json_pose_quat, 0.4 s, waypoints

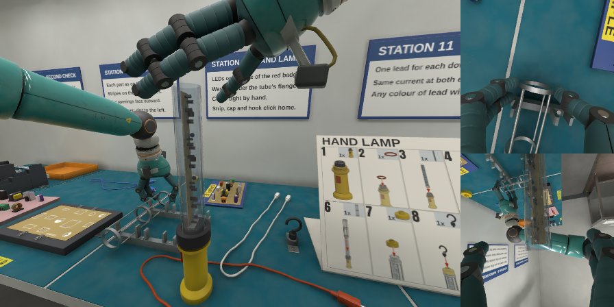R 427 42 324, 40 77 -50, -89 46 0, 126, tips 0 -76 145, 12 74 147, -12 74 147. L 680 205 43, 25 -6 -97, -6 -100 4, 48, tips 0 30 146, 12 -31 147, -12 -39 146. Base. Camera 201 -1 284, 98 -1 -20, -1 -100 0
{"right": {"position": [0.427, 0.042, 0.324], "rotation": [0.424, -0.449, 0.742, 0.260], "gripper": 0.126, "thumb": [0.000, -0.076, 0.145], "index": [0.012, 0.074, 0.147], "middle": [-0.012, 0.074, 0.147]}, "left": {"position": [0.680, 0.205, 0.043], "rotation": [0.026, 0.991, -0.028, 0.126], "gripper": 0.048, "thumb": [0.000, 0.030, 0.146], "index": [0.012, -0.031, 0.147], "middle": [-0.012, -0.039, 0.146]}, "base": [0.000, 0.000, 0.000]}

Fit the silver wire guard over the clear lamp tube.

{"right": {"thumb": [0.000, -0.075, 0.146], "index": [0.012, 0.073, 0.147]}, "left": {"position": [0.680, 0.205, 0.047], "gripper": 0.032, "thumb": [0.000, 0.022, 0.144], "index": [0.012, -0.020, 0.145], "middle": [-0.012, -0.040, 0.146]}}
